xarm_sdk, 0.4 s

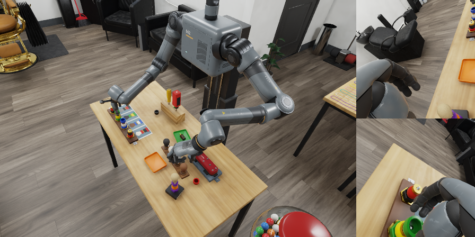R 514 -298 88, 2 11 -99, -22 -97 -12, 46, tips 17 16 123, 26 77 124, 6 79 124, -13 40 63. L 469 370 288, 0 0 -100, -76 65 0, 58, tips 17 -10 124, 27 -84 125, 6 -85 125, -13 -40 66. Base. Camera 814 811 1064, -42 -59 -69, -82 57 1
right.set_servo_cartesian([514.3, -297.9, 87.8, -173.4, 0.0, -12.5])
right.set_gripper_position(406)
right.move_thumb(17.1, 15.6, 123.3)
right.move_index(26.3, 77.0, 124.5)
right.move_middle(5.6, 79.1, 124.0)
right.move_ring(-13.2, 40.4, 62.7)
left.set_servo_cartesian([469.1, 370.5, 288.1, -179.9, -0.1, -130.2])
left.set_gripper_position(515)
left.move_thumb(16.6, -9.5, 124.0)
left.move_index(26.9, -83.7, 124.8)
left.move_middle(5.6, -84.6, 124.8)
left.move_ring(-13.1, -39.9, 66.2)
base.move(0.0, 0.0, 0.0)

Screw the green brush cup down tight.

right.set_servo_cartesian([515.1, -295.8, 86.8, -173.6, -0.5, 40.9])
right.set_gripper_position(374)
right.move_thumb(17.2, 17.4, 124.1)
right.move_index(26.6, 76.9, 124.7)
right.move_middle(5.6, 76.2, 124.9)
right.move_ring(-13.3, 40.2, 65.9)
left.set_servo_cartesian([469.3, 370.1, 288.0, -179.9, -0.1, -130.2])
left.move_thumb(16.6, -9.6, 124.0)
left.move_index(26.9, -83.9, 124.8)
left.move_middle(5.6, -85.1, 124.9)
left.move_ring(-13.3, -40.2, 65.7)
